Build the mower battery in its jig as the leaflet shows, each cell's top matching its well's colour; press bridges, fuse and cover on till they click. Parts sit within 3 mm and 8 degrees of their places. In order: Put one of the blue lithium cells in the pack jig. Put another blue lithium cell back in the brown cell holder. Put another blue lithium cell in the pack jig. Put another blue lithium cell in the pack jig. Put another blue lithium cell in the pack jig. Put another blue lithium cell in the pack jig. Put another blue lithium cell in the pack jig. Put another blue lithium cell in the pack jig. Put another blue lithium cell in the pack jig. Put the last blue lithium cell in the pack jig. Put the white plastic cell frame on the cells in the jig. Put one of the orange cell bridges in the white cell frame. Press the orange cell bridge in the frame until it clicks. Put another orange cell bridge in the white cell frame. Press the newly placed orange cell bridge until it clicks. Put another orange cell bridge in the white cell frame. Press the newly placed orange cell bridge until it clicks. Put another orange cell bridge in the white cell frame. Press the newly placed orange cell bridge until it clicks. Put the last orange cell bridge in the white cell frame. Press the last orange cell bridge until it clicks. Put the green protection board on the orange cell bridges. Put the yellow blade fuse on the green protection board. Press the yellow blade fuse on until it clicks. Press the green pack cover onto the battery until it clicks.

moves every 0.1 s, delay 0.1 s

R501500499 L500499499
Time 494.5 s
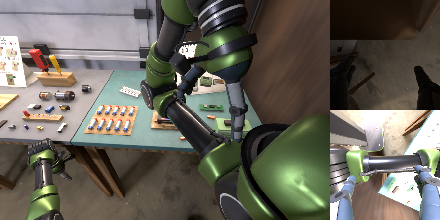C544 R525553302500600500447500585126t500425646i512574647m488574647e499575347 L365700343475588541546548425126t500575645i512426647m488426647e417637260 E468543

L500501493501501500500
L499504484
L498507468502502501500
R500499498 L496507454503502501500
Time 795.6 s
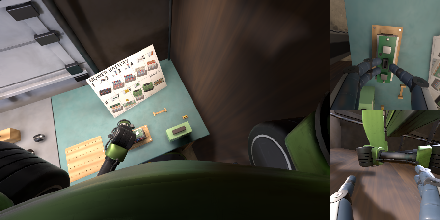C569 R561629231503401487510513401126t500425646i512574647m488574647e566614176 L457700291499600500464500593017t500518645i512483647m488484646e429641196 E493568

hold
Lm500499500
hold
hold
L506500505500494498500t500499500i500502500m500502500
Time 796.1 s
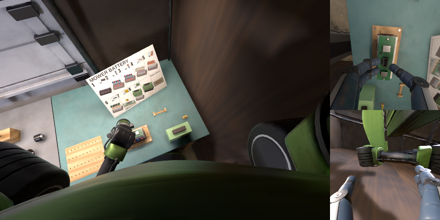C569 R561629231503401487510513401126t500425646i512574647m488574647e566614176 L457699291499600499464500593019t500519645i512482647m488482647e429641196 E493568

L512500509500487495500t500494498i500505498m500505498
L521499516499477491500t500498499i500502499m500502499
L528499521498469487500t500493497i500506498m500505498
L535500525498463485500t500500501i500500501m500500501
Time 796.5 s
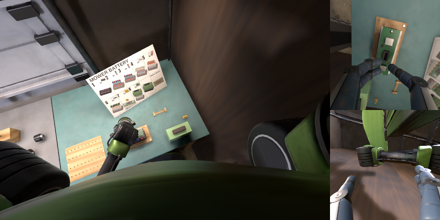C569 R561629232503401487510513401126t500425646i512574647m488574647e566614176 L461698294506600500448504585013t500515644i512485645m488485645e430643200 E493568

L539502527498459485500t500496499i500503499m500503499
L540505526497458486500t500504502i500497501m500497501
L541506526496457486500m500498501
L541508525496457486500
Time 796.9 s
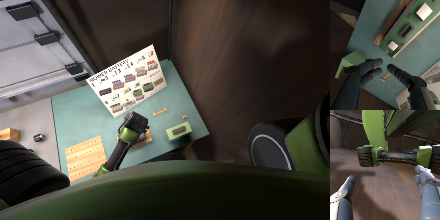C569 R561629231503401487510513401126t500425646i512574647m488574647e566614176 L475699303523597504417517552011t500514644i512486645m488486645e434649214 E493568

L541510525496457487500
L541511524496457488500
L542512524495457488500
L542512524495457488500
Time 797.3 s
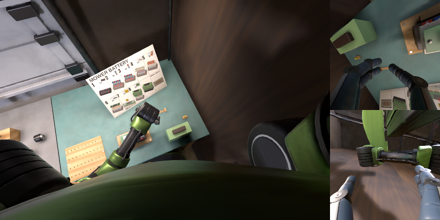C569 R561629231503401487510513401126t500425646i512574647m488574647e566614176 L489703311533593515406533505015t500517645i512484646m488484646e441652228 E493568

L543512524495457488500
L543511524494457489500
L543511523493456490500
L542509522492456492500
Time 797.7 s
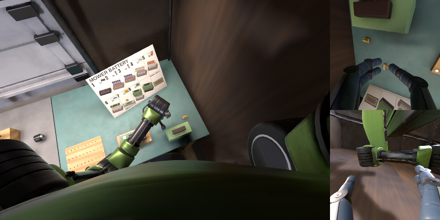C569 R561629231503401487510513401126t500425646i512574647m488574647e566614175 L504707320535590527421543457015t500517645i512484646m488484646e449653240 E493568

L541508521491456494500
L541506520489457496500
L540505518487457498500
L539504515485457500500
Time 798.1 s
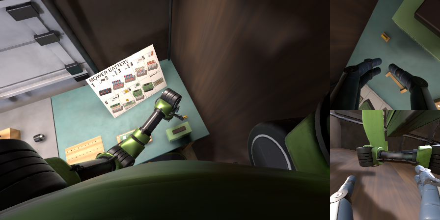C569 R561629231503401487510513401126t500425646i512574647m488574647e566614175 L518710327525591533456541420015t500517645i512484646m488484646e458651253 E493568

L537504511484458501500
L533505505484458503500
L529508499484459504500
L522511493485461505500
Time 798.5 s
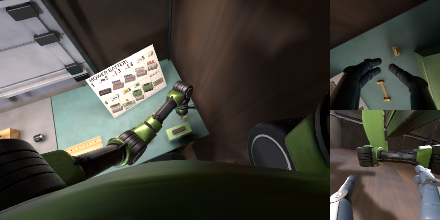C569 R561629231504401487510513401126t500425646i512574647m488574647e566614175 L531712330506597522506522403015t500517645i512484646m488484647e472644269 E493568

L516513490487465504500
L509517491491475503500
L504519493495486502500
L501514497
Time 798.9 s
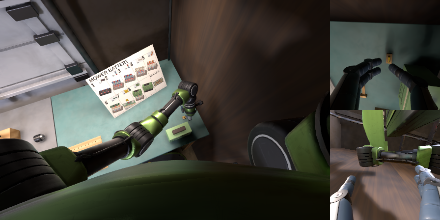C569 R561629231504401487510513401126t500425646i512574647m488574647e566614175 L536717327496599511536511407015t500517645i512484646m488484647e477641273 E493568

L499507499
hold
hold
hold
hold
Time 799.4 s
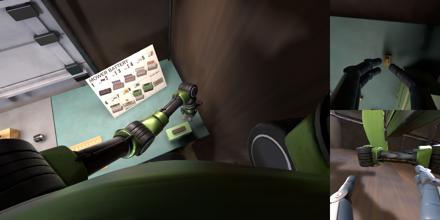C569 R561629231503401487510513401126t500425646i512574647m488574647e566614175 L536720327495599510538511408015t500517645i512484646m488484647e478640274 E493568

hold
hold
L499500499
L499500498
hold
L499499499
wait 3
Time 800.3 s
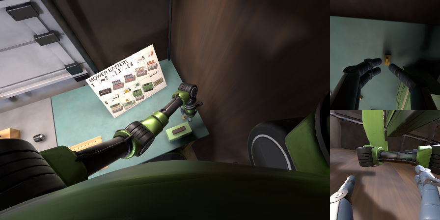C569 R561629231503401487510513401126t500425646i512574647m488574647e566614175 L536719326495599510538511408015t500517645i512484646m488484647e477640274 E493568

L500503497500499499500
L501507496
L500512496500500499500
L500515497
L499514499
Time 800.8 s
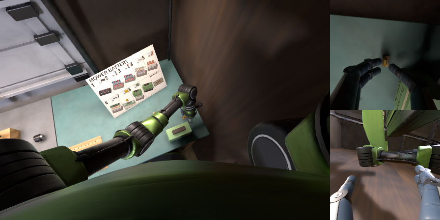C569 R561629231503401487510513401126t500425646i512574647m488574647e566614175 L536722325496599510539510408015t500517645i512484646m488484647e478640273 E493568

L500511499
L499507500
hold
hold
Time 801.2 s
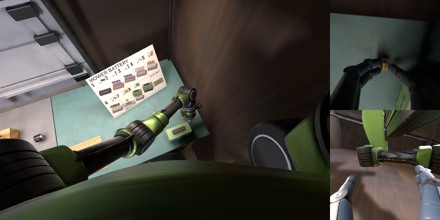C569 R561629231503401487510513401126t500425646i512574647m488574647e566614175 L536726325496599510538510408015t500517645i512484646m488484647e478639274 E493568

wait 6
L500499500t500497500i500502500m500503500
L500498500t500496500i500504500m500505500
Lt500496500
Lt500496500i500504500m500505500
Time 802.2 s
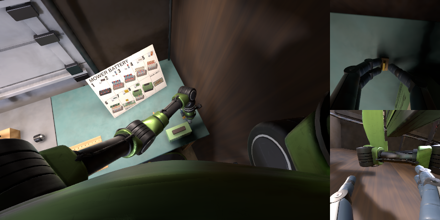C569 R561629231503401487510513401126t500425646i512574647m488574647e566614175 L536726325496599510538510408012t500515645i512486646m488486647e479639275 E493568

Lt500496500i500504500m500505500
Lt500496500i500504500m500505500
Lt500496500i500504500m500505500
Lt500501500i500504500m500500499
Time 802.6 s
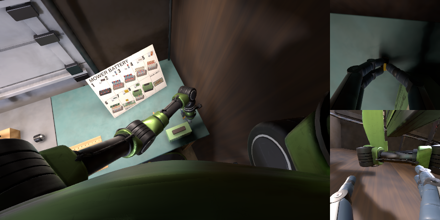C569 R561629231503401487510513401126t500425646i512574647m488574647e566614175 L536726325496599510538510408003t500511645i512490646m488491647e479639275 E493568

Lt500498499i500501500m500503499
Lt500497498i500501499m500503498
Lt500495498
hold
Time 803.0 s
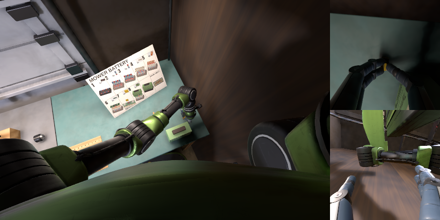C569 R561629231503401487510513401126t500425646i512574647m488574647e566614175 L536726325496599510538510408002t500511645i512491647m488492647e479639275 E493568

Lt500494498i500504498m500506498
Lt500490496i500508497m500509497
Lt500488495i500510496m500511496
Lm500511495
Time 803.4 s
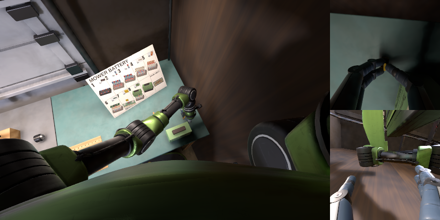C569 R561629231503401487510513401126t500425646i512574647m488574647e566614175 L536726325496599510538510408000t500509645i512491646m488492647e479639275 E493568

Lt500489495
L500499499m500512495
L500497499t500488494i500510496
L500495499
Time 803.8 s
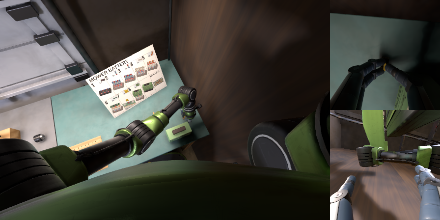C569 R561629231503401487510513401126t500425646i512574647m488574647e566614175 L536726325496599510538510408000t500508645i512492646m488492647e479639275 E493568

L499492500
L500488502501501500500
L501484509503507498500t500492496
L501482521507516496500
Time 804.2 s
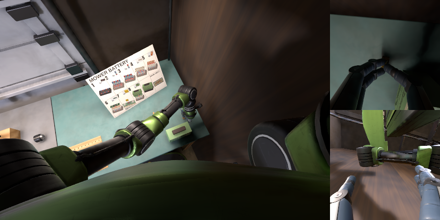C569 R561629231503401487510513401126t500425646i512574647m488574647e566614175 L537723326496599510538511408000t500505643i512493646m488495646e478640274 E493568

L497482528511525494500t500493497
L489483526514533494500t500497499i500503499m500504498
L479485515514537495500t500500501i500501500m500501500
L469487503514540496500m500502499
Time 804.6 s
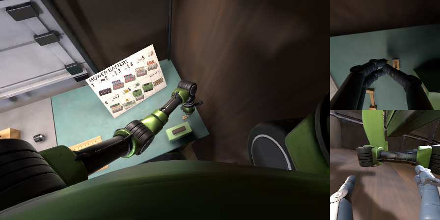C569 R561629231504401487510513401126t500425646i512574647m488574647e566614175 L536718334506598520515519403000t500503642i512495645m488497645e477640274 E493568

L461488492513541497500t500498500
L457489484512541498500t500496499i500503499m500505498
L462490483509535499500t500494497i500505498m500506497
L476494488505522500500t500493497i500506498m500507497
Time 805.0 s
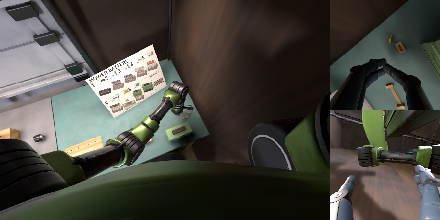C569 R561629231503401487510513401126t500425646i512574647m488574647e566614175 L525713333523593529471535411000t500503643i512495645m488496646e466647264 E493568

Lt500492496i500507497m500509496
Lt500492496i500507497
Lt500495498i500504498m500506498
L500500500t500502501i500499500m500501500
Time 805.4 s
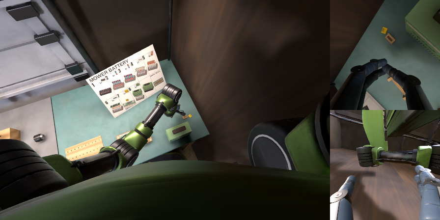C569 R561629231503401487510513401126t500425646i512574647m488574647e566614176 L519712330528592528455538419000t500502643i512496645m488497645e462649259 E493568

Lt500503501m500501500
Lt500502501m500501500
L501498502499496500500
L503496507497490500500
